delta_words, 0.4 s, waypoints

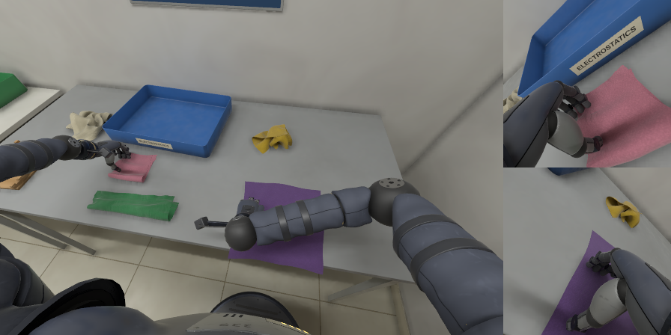R -20 628 267, 1 100 1, 14 -2 99, 90, tips 15 -5 124, 21 99 125, 4 99 126, -13 99 122, -28 98 105. L -510 622 509, 0 100 1, -14 1 -99, 50, tips 15 -15 125, 21 -81 125, 4 -80 125, -12 -75 121, -28 -77 109. Base. Head 10 52. Camera 642, 0 79 61, 100 0 0

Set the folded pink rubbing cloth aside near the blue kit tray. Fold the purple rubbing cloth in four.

R right 5 up 23 near 2 tipaway 0 close 2t499501500i500499500m500499500r500500500l500501499 L right 2 up 27 near 2 open 15t500509500i500492500m500492500r500487500l501490500 B500500500 E500500
